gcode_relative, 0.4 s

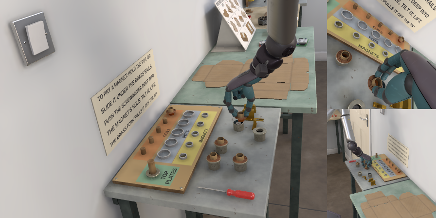R 487 -82 77, -1 0 -100, 100 -2 -1, 19, tips 15 30 125, 24 62 126, 6 64 126, -10 41 59, -21 40 54. Base. Camera 242 772 554, 46 -77 -44, -88 -44 -15

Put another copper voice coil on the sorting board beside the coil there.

G91 G1 X94.6 Y-3.7 Z-0.4 A-0.3 B-0.1 C-11.2 S3.6
M100 (ring) 0.1 0.6 -1.8
M100 (little) -0.4 1.0 -0.9
